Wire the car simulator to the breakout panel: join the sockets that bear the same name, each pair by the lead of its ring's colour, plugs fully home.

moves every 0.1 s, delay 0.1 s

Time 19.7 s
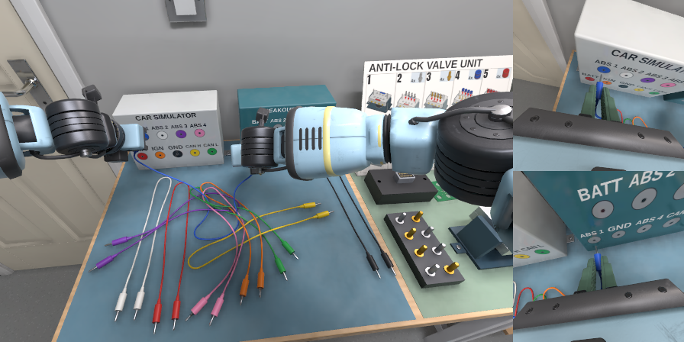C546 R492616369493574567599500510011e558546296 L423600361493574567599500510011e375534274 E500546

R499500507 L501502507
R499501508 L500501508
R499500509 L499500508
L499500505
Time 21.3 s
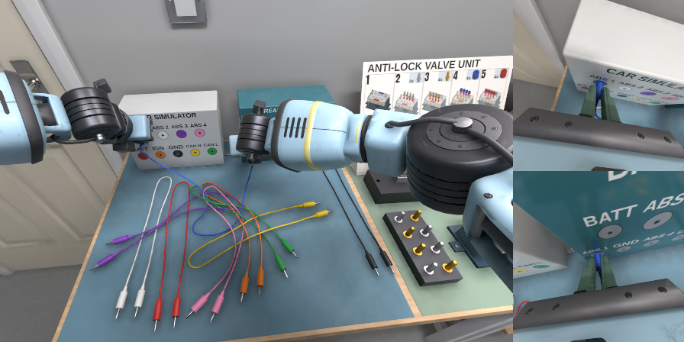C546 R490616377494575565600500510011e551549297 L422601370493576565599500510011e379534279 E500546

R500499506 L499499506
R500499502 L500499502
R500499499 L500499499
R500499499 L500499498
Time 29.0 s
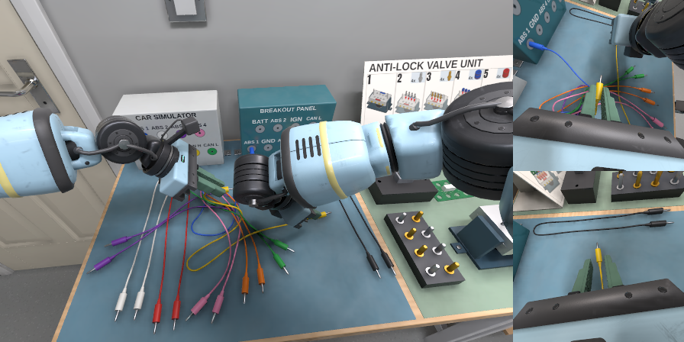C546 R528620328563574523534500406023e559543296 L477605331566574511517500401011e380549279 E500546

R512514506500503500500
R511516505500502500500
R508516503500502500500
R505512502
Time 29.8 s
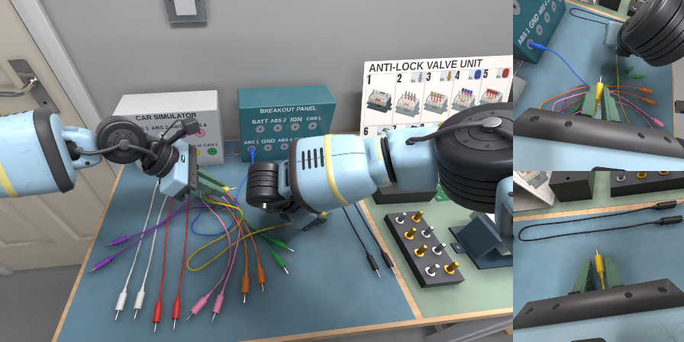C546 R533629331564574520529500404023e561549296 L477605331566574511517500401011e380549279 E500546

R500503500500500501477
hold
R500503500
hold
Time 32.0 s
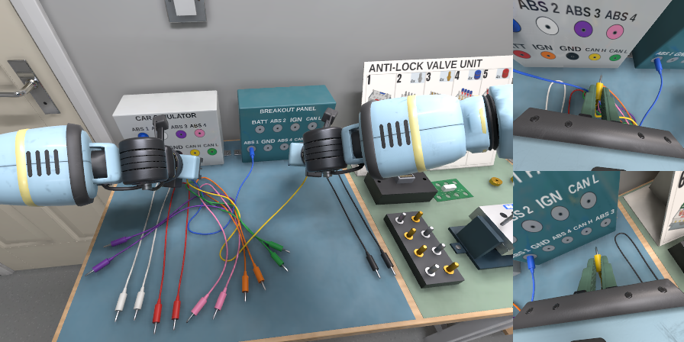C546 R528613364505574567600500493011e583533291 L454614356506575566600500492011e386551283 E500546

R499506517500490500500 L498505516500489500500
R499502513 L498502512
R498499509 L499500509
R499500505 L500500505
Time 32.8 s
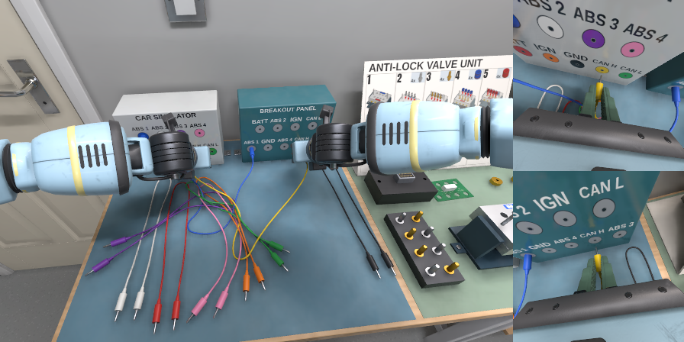C546 R527616372493574567599500510011e584539292 L453617365493574566599500510011e395554288 E500546

L500500501
R500500503 L500500502
R500500505 L500500503
R499501506 L499500504
R499501507 L499501505
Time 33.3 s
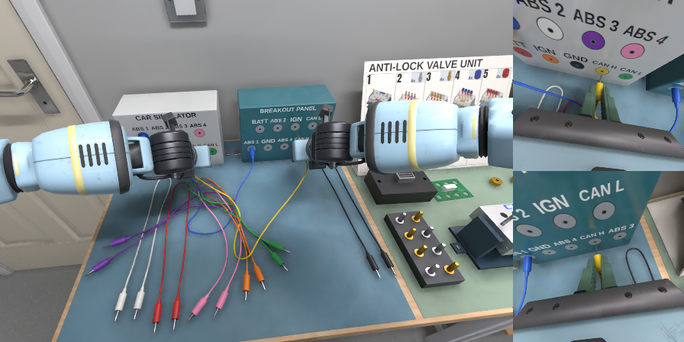C546 R527616373493574567599500510011e584539292 L453617365493574566599500510011e395554288 E500546

R499500508 L499501507
R499499509 L499500509
hold
R500501503
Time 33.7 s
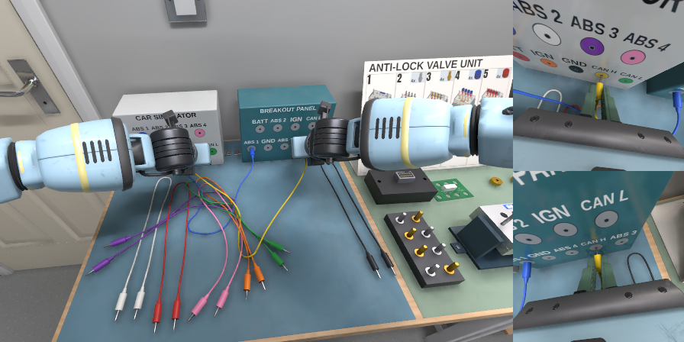C546 R527616377493574567599500510011e581540293 L453617369493575566599500510011e396554289 E500546

hold
hold
R500501505 L499500505
R499501509 L499500509
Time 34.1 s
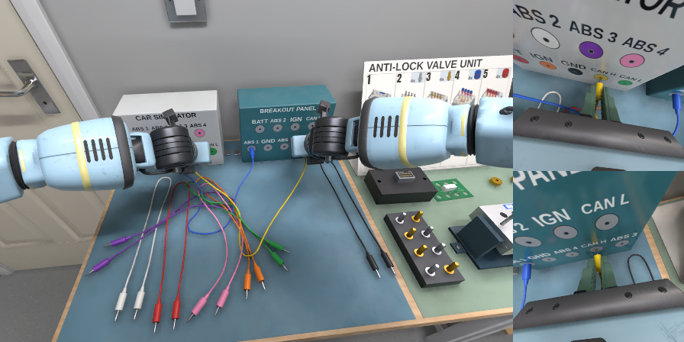C546 R527616377493574567599500510011e581540293 L453617369493575566599500510011e396554289 E500546

R499501512 L498501512
R499501514 L498501514501500500500
R499501515 L498501515
R499501517 L498501516
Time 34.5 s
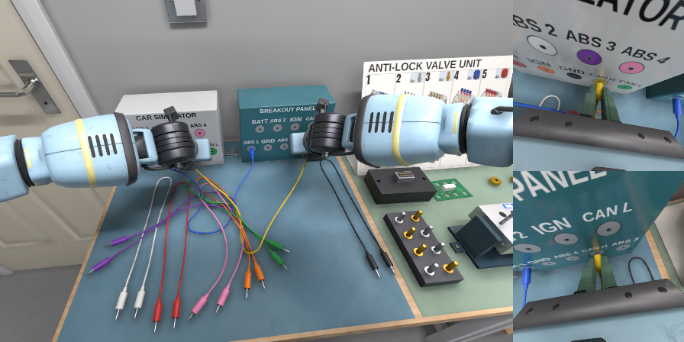C546 R526616380493574566599500510011e579541294 L452617372493575566599500510011e398554291 E500546

R499501515 L498500514
R499501513 L498500513
R499501510 L498500510e501497501
R500501506e500497500 L499500506
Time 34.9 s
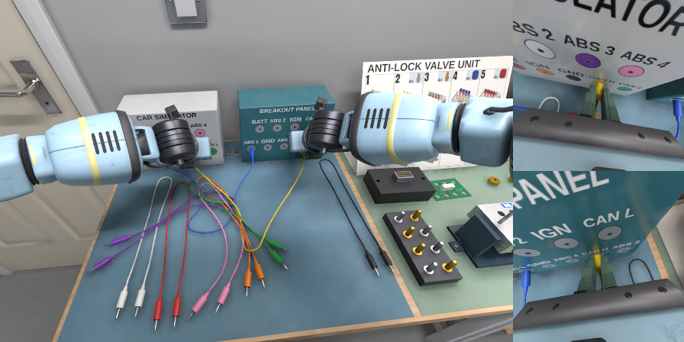C546 R526616382493575566600500510011e578542295 L452617373493575565600500510011e399554291 E500546

R500501502 L499500502
R500501499 L500500499
R500500498 L500500499
L500500499
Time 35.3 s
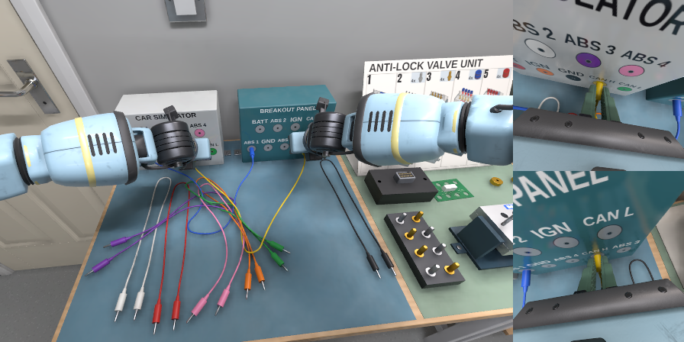C546 R527616380493574567599500510011e579540293 L453617371494575566599500510011e398554289 E500546

R500500499
hold
R500500499500500500512 L499500499500500500512
hold
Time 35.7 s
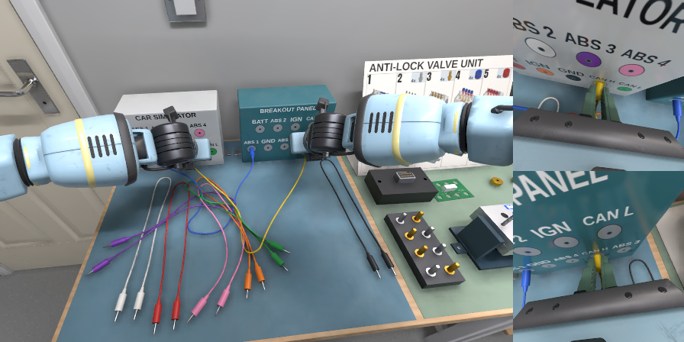C546 R527616380493574567599500510013e579540293 L453617371494574567600500510011e398554289 E500546

hold
hold
R501500499 L501499499
R501496493 L501496494
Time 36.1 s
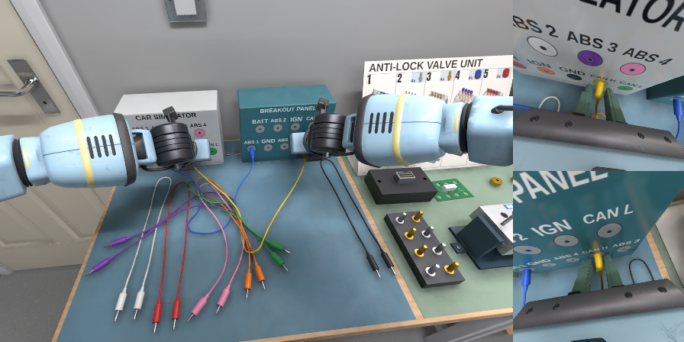C546 R527616380493574567599500510023e579540293 L452617371494574567600500510023e398554289 E500546

R501490487 L501490487
R502480480 L502480479
R502470475500499500500e519476491 L503472475
R500463477499494500500e520470488 L502467478500504500500
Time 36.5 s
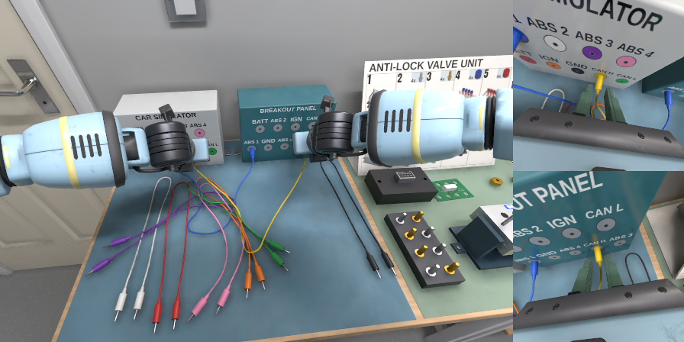C546 R527610373493574567599500510023e584537291 L453611364494574567600500510023e394551288 E500546

R497462481499487500500e521471487 L501466483500510500500
R492466485499477500500e521476485 L499472488500519500500e488489493
R487472486499469500500e516476485 L499479490500527501500e471486480
R485481484500469500500e512482488 L497489488500529500500e471489478
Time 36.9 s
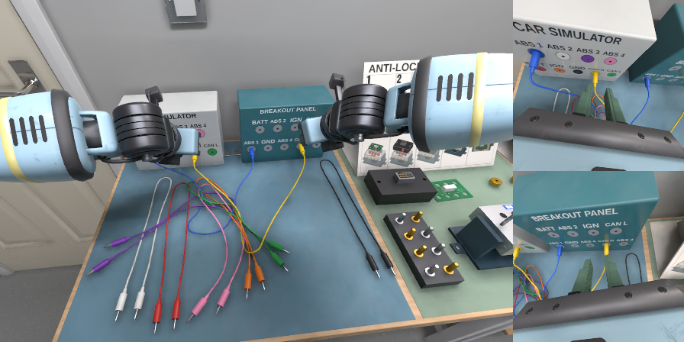C546 R524594364472575561591500541023e594522284 L453597357511574566599501484023e382543281 E500546

R483485483501472501500 L498492488500528499500
R483495480499473500500e514512496 L498501485499527500500
R481496478500472500500e518530497 L498500482500527500500e482493482
R479500473500471500500e517539500 L498500478500528500500e482492481
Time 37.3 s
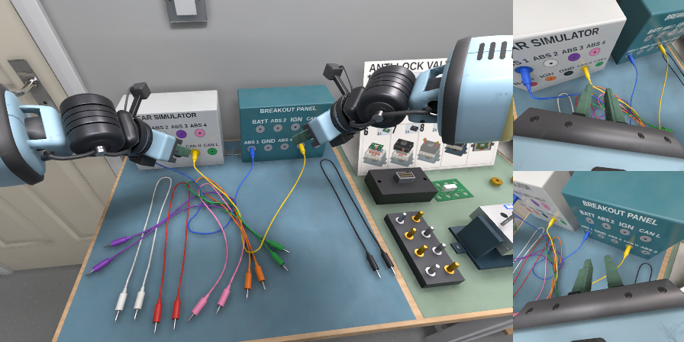C546 R518589357453574548571500570023e598522282 L453596351534574558587500450023e375541275 E500546

R478500470500471500500e510534501 L497499475501528500500e484497482
R478500468500472500500 L497500472501528501500
R478500466500471500500 L497501470500528501500
R477501462500469500500 L497501466499530501500e489508487
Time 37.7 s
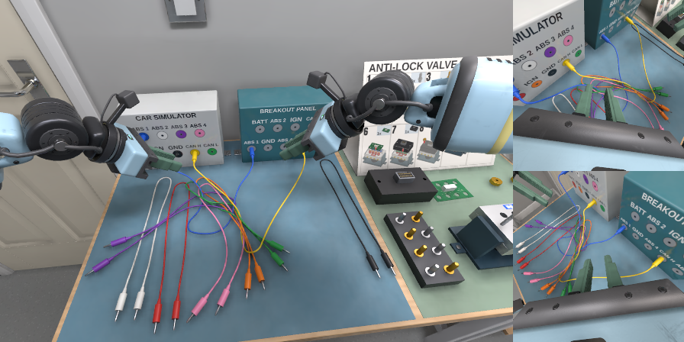C546 R509589344437574524536500593023e603536282 L451596340554574540559500419023e367539267 E500546

R475501457500467500500 L497501462500533500500e490508487
R474503453500465500500 L497500458500535500500
R472505451501464500500 L497500454500537500500
R472516449500462499500 L496502452500538501500
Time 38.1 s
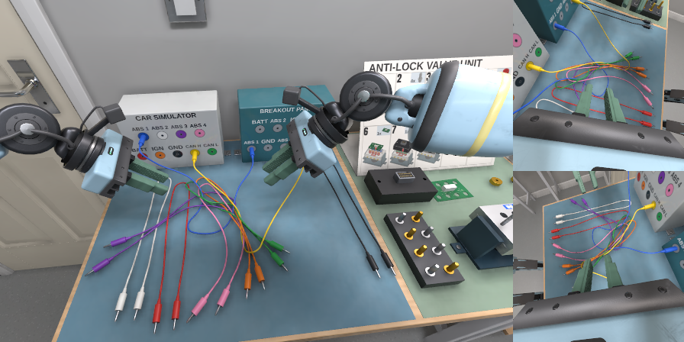C546 R496591322434574487480500598023e597544286 L449596321567574505508500400023e362544260 E500546

R472520451500462500500 L496501453500539501500
R475527454500462500500e461518515 L496501455499539501500
R479533457500462500500 L496501457499539500500e507500510
R483536463500464500500 L496500461500539500500e510498514
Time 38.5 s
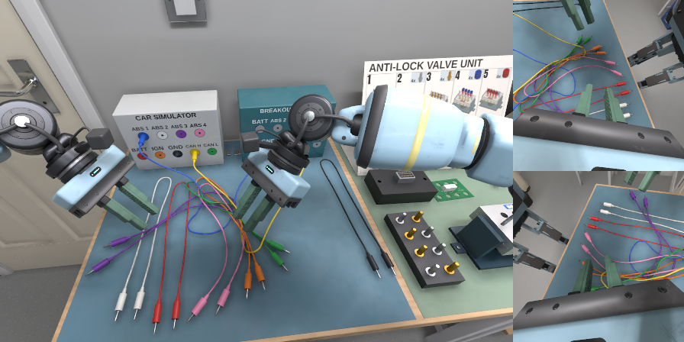C546 R485602302452574453430500571023e581552293 L448596301560574469453501412023e363546262 E500546

R488537469500466500500 L495501465500539501500e513499517
R493533479500473499500 L495502470500538502500e516500520
R496526489500484500500 L495500477500538501500e518499522
R498521495500493500500 L495501482500538501500e523499525
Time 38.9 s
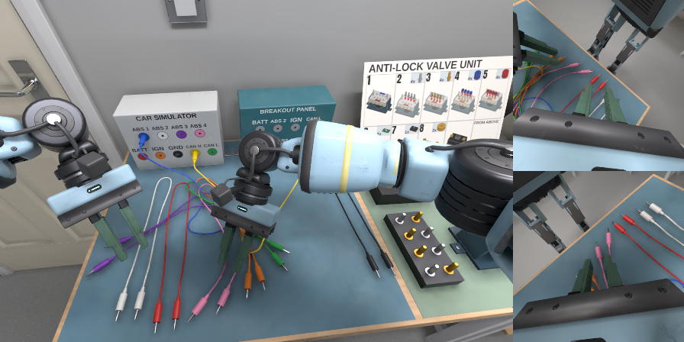C546 R481615292473574439408500540023e567559295 L446596289537575444416501445023e368546267 E500546

R500512499 L495500488500538501500e525499525
R500506501 L496500495500537501500e526498524
L496501501499534501500e527498523
L497499504500529500500e525490519
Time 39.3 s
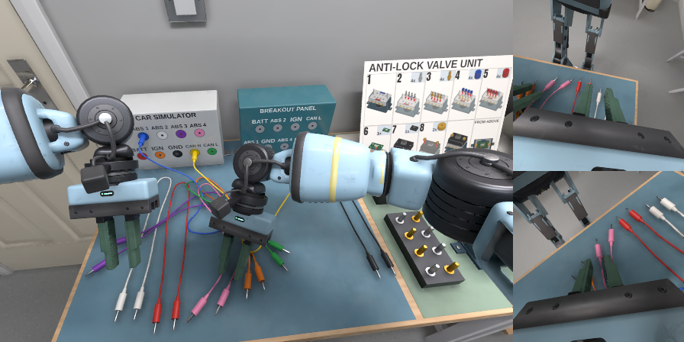C546 R481619291475574438407500537023e564562294 L443596286497574433400500504023e381544280 E500546

R500500500 L498500505500520500500e519485513
L499500504500511500500e511488507
L499500501500505500500e505494503
L499500500
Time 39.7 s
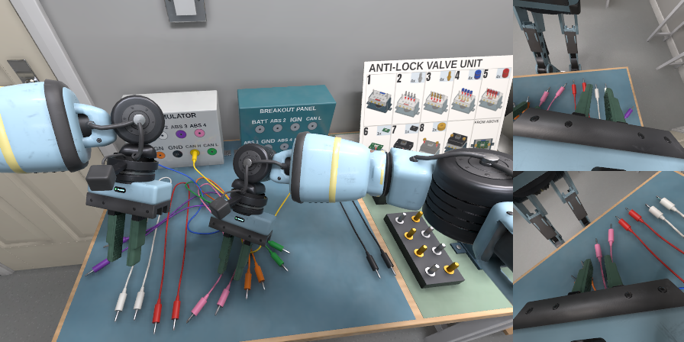C546 R481620291475574438407500537023e564562294 L442596287484574435403500525023e386540284 E500546

hold
hold
R499502496
R497506491
R495511486
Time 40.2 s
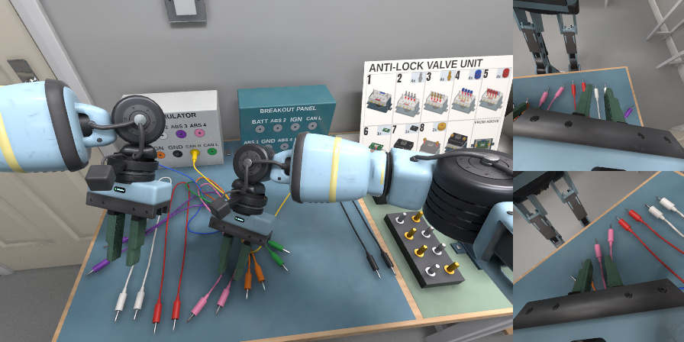C546 R481620291475574438407500537023e564563294 L442596287484574435403500525023e386540284 E500546

R494515483
R494517485
R495516489
R497512494
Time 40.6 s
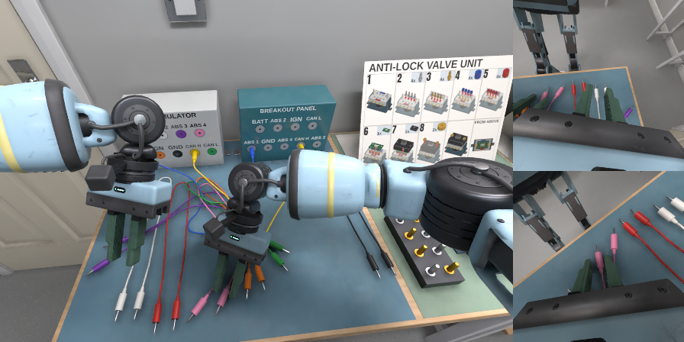C546 R478626285475574438407500537023e563566293 L442596287484574435403500525023e386540284 E500546

R500508498
hold
R500506500500500500477
hold
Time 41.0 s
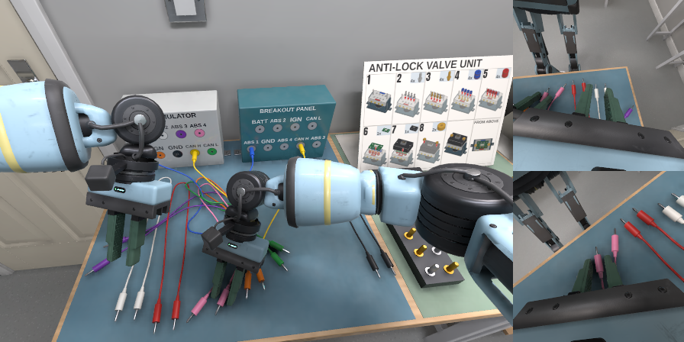C546 R477628283475574438407500537023e563568293 L442596287484574435403500525023e386540284 E500546

hold
hold
hold
hold
R502500501 L505495493500503500500
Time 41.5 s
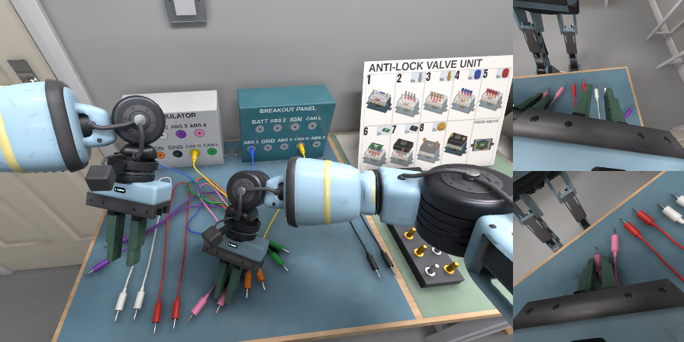C546 R477628283475574437407500537012e563568293 L442596287484574435403500525023e386540284 E500546

R505494503 L513489483500506500500
R516482511 L524483472500508500500
R528472520 L533482465500509500500e521488511
R540469529 L537489472500509500500e533492516
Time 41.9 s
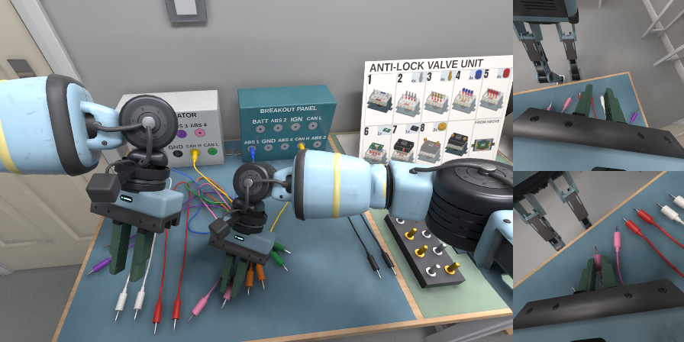C546 R482623286475574438407500537012e566566293 L450590278478574437406500534023e390538285 E500546

R547471535 L537501487500509501500e539499518
R551477538 L536521507499509500500e545512519
R551485538500500499500 L533538523499510500500e547519517
R549493536 L526549532500510500500e547517513
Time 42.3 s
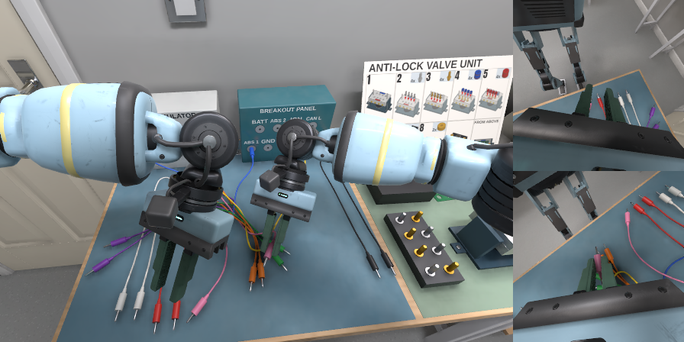C546 R506612303474574438407500538012e581557292 L467597277467574441412500548023e411540294 E500546

R544497532 L519551533501509499500e539518508
R532500524500500500500 L510546524501506499500e526521504
R520501515 L503538511e514521502
R509500506 L499526504e505514500
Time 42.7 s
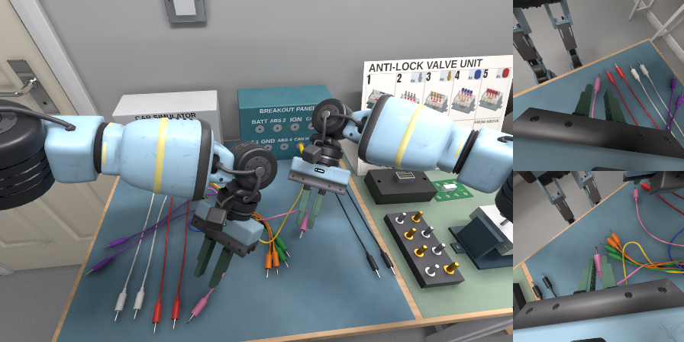C546 R519611314474574438407499538012e584556291 L472614286462574444417500556023e422546296 E500546

L499516501
R500500500
L500503500500500500500
hold
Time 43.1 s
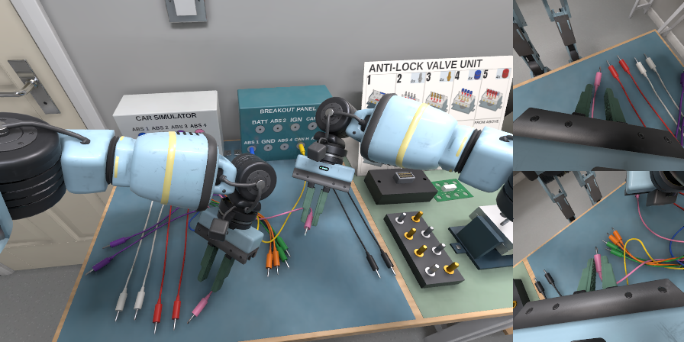C546 R521611315475574438407500538012e585556291 L472620287463574445417500556023e424551297 E500546

hold
L497502496
L495505491
L492511487
L491515485
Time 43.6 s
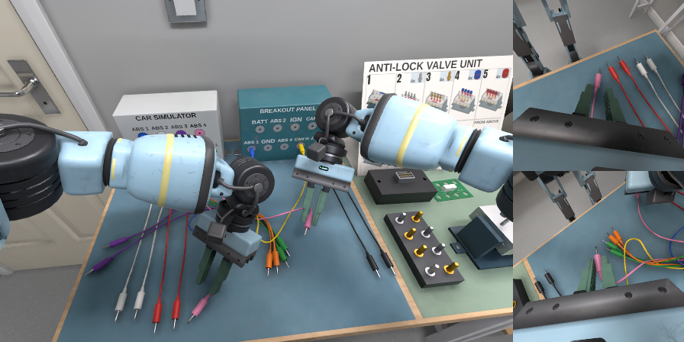C546 R521611315475574438407500538012e585556291 L471621285463574445417500556023e423552296 E500546

L492517486
L494516489
L497513494
L499508498
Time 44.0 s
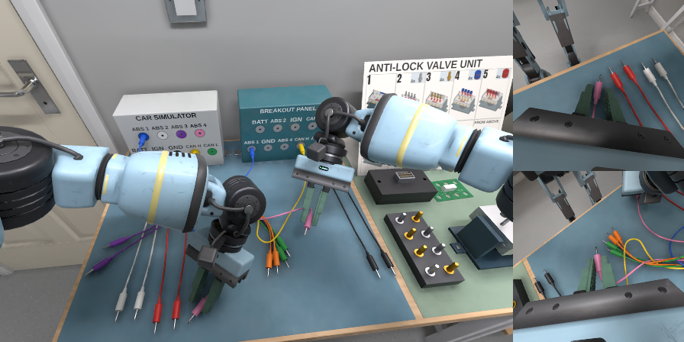C546 R521611315475574438407500538012e585556291 L468628279463574445417500556023e420555296 E500546

L499506500500500500477
hold
R500500501
hold
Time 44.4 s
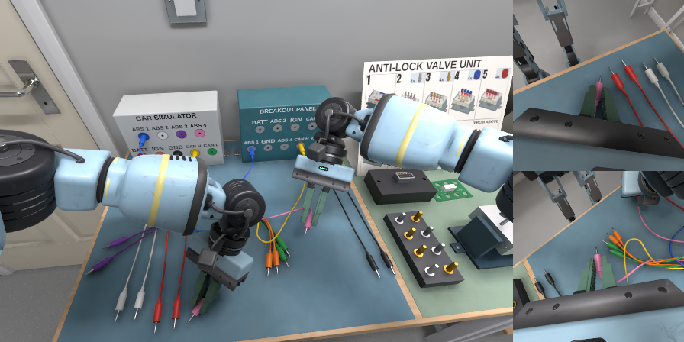C546 R521611315475574438407500538012e585556291 L468629279462574444417500556011e420556296 E500546

hold
hold
R500497501 L499500499
R500492502500502500500 L500493498501499500500
R499485505500511500500 L500478494500493500500e489485500
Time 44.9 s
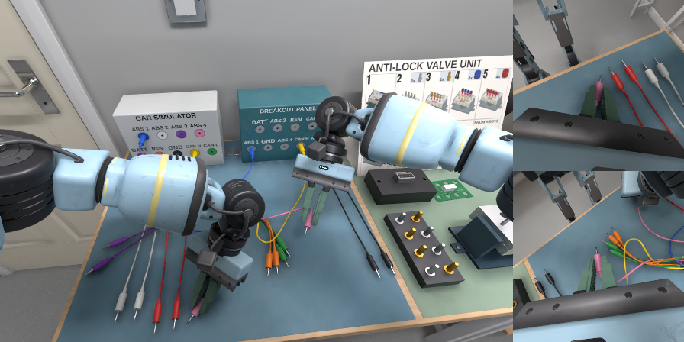C546 R521610315474574438407500538012e585556291 L468629279462574444417500556011e419556295 E500546

R499479508500521500500 L501464491500486500500e479477498
R499474513500530500500 L502455487500477500500e468475494
R498471519500536500500 L502451486500469500500e458475489
R497470523500539500500 L501448489499464499500e451474483
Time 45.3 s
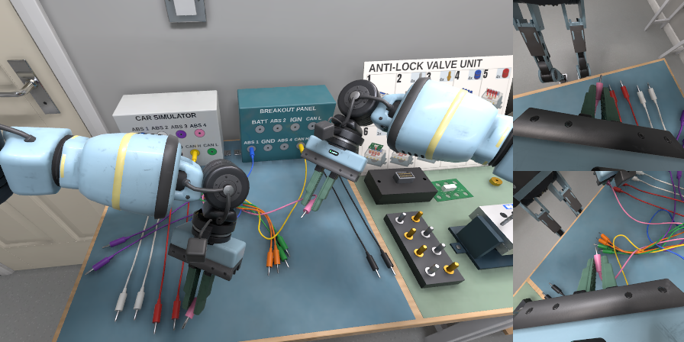C546 R520601320455574451426500567012e593552288 L468613275478575437406499533011e411548294 E500546

R497470524500539500500 L500448494499462499500e450474478
R497470526501539501500 L500449502499462499500e455474475
R498473528500539501500 L500452509499462500500
R498478529500539500500e515478488 L499460516499462500500
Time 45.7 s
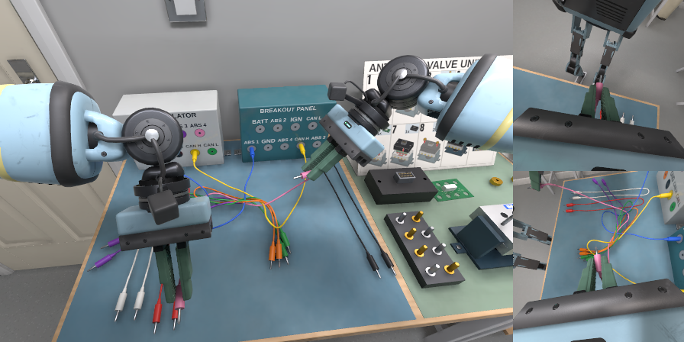C546 R519588331435574484476500597012e605545281 L468590274516575435403500477011e390536286 E500546

R498487529500539500500e510478491 L497472522499463500500
R497501528500538500500e505483495 L497484527500465499500
R498514525500536500500e499485499 L497493530500466499500
R498521522500531500500e494483502 L497497530500470500500
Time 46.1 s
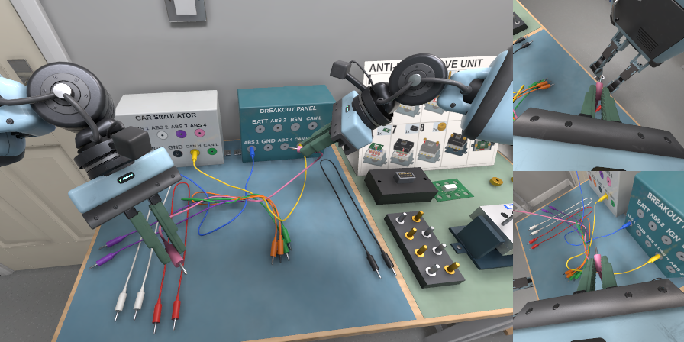C546 R518585343437575521532500595012e610536278 L468579283547574452429500430011e376530274 E500546

R498521520501526500500e487479506 L497498528500475500500
R499525517500523500500e483484509 L497501526500478500500
R499524517500523500500e484496510 L497500527501478500500e495499493
R499527517500524500500e486517512 L497501529500477500500e494498492
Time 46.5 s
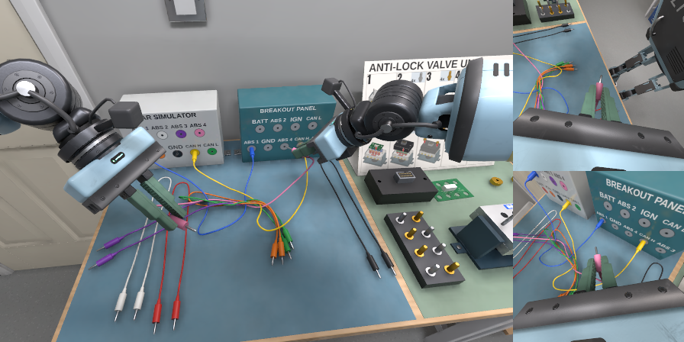C546 R517595351449574543565500576012e604530280 L466579295561574473460500408011e370530267 E500546

R498526519500526500500e489532512 L497500532500476500500e495495494
R499527520500528500500e483536514 L496500535500475500500e497494495
R499530523501532500500e473532516 L495499542501469500500e500490496
R498532525501534500500e463530517 L495500549501464500500e504485498
